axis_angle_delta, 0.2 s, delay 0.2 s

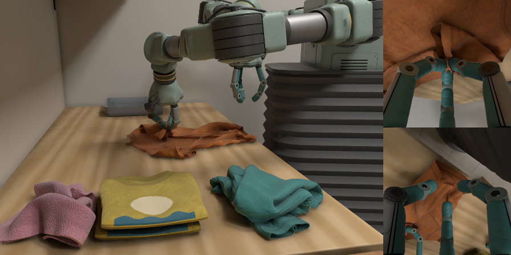R 297 71 119, -5 -2 -100, -36 93 0, 35, tips 0 -26 147, 22 13 147, -22 12 147. L 522 131 44, 2 -38 -92, 99 16 -5, 2, tips 0 11 144, 7 -4 142, -6 -3 142. Base. Camera 364 1134 289, 9 -97 -24, -100 -9 0

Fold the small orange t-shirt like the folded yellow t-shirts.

right position: 0.0 0.0 0.0; gripper: 3.5; thumb: 0.0 0.0 0.0; index: 0.0 0.0 0.0; middle: 0.0 0.0 0.0
left position: -0.4 -0.1 -0.3; rotation: -0.49 -0.10 0.87 0.9; gripper: 1.2; thumb: 0.0 -1.9 -1.1; index: -2.2 1.2 -1.7; middle: 2.2 1.3 -1.7
base: 0.0 0.0 0.0
